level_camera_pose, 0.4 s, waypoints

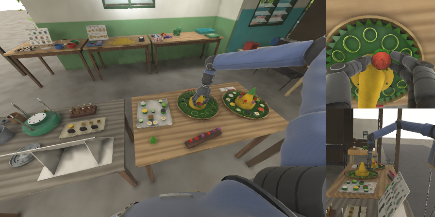R 315 664 698, 0 100 0, -100 0 -6, 42, tips 0 -32 176, 15 33 178, -15 33 178. Base. Camera 1549, 0 72 69, 100 0 0
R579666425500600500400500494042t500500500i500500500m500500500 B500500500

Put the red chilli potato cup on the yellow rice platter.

R602671423500600499401500488028t500511497i500491498m500491498
